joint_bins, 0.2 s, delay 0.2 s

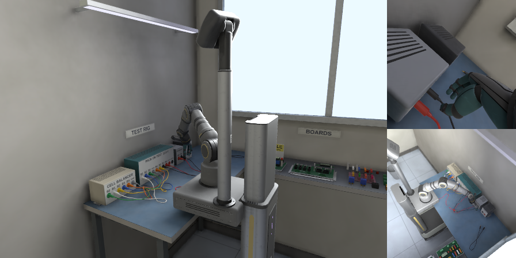R joints 32 49 -11 79 -31 30 80, 472 -400 72, 12 5 -99, 0 -100 -5, 21, tips 13 22 104, 18 56 105, 3 56 105. Torso joints 577. Base. Camera -428 993 625, 50 -84 -22, -86 -51 -2

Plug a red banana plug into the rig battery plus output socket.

130 126 128 131 128 127 125 62 128 128 128 128 128 128 128 128 128 128 128 128 128
